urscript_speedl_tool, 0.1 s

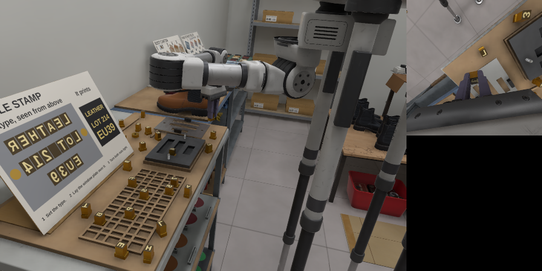R 61 407 1095, 0 100 0, -63 0 -77, 17. Base. Camera 502, 3 42 91, 100 -6 0

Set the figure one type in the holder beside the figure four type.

speedl(in_tool([-0.025, 0.224, -0.004, 0.01, 0.00, -1.87]), a=5)
rq_move(255)
set_base([0.000, 0.000, 0.00])
